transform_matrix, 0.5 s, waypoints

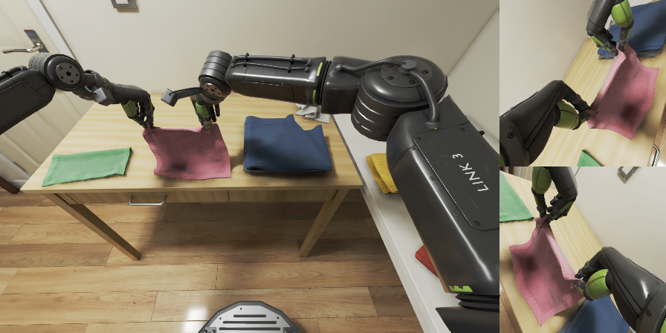R 595 132 975, 8 0 -100, 84 54 7, 0, tips 17 33 124, 22 48 125, 3 47 125, -13 47 122, -27 49 109. L 596 304 975, 8 0 -100, -81 58 -7, 0, tips 14 -38 125, 22 -51 126, 6 -52 127, -12 -47 122, -28 -49 109. Base. Head 0 49. Camera 102 3 1346, 66 0 -75, 0 -100 0
right matrix: -0.533 0.842 0.084 0.595 0.845 0.535 0.005 0.132 -0.041 0.074 -0.996 0.975; gripper: 0.000; thumb: 0.017 0.033 0.124; index: 0.022 0.048 0.125; middle: 0.003 0.047 0.125; ring: -0.013 0.047 0.122; little: -0.027 0.049 0.109
left matrix: -0.576 -0.813 0.081 0.596 -0.816 0.578 -0.002 0.304 -0.045 -0.067 -0.997 0.975; gripper: 0.000; thumb: 0.014 -0.038 0.125; index: 0.022 -0.051 0.126; middle: 0.006 -0.052 0.127; ring: -0.012 -0.047 0.122; little: -0.028 -0.049 0.109
base: 0.000 0.000 0.000
head: 0.001 0.851

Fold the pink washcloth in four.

right matrix: -0.534 0.843 0.066 0.634 0.845 0.535 0.003 0.131 -0.032 0.057 -0.998 0.937; thumb: 0.020 0.067 0.108; index: 0.018 0.028 0.114; middle: 0.006 0.037 0.119
left matrix: -0.576 -0.815 0.064 0.634 -0.816 0.577 -0.003 0.304 -0.034 -0.055 -0.998 0.938; thumb: 0.020 -0.075 0.105; index: 0.018 -0.028 0.115; middle: 0.005 -0.039 0.120
head: 0.000 0.852
